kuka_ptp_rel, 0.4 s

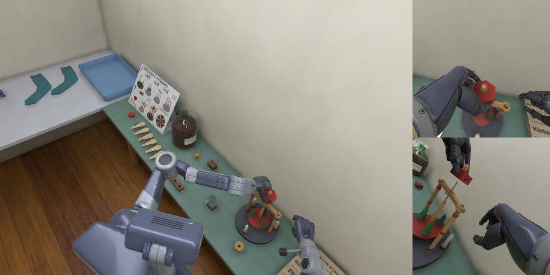R joints 71 53 -65 99 77 -47 -23, 579 -260 196, 50 28 -82, 72 39 58, 16, tips 15 25 124, 15 68 125, 7 43 74, -10 40 66, -22 39 59. L joints 10 99 -83 82 58 -67 106, 585 -108 279, 16 -57 -81, -96 -26 -1, 36, tips 16 -12 125, 15 -80 125, 6 -45 62, -10 -43 56, -22 -41 51. Torso joints 490. Base. Camera -125 -198 1304, 58 36 -73, 58 -81 6

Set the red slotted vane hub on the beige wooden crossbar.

R: GRIP(15.3)
L: PTP_REL {A1 0.30, A2 -0.07, A3 0.09, A4 0.06, A5 0.06, A6 0.12, A7 -0.25}
L: GRIP(20.7)
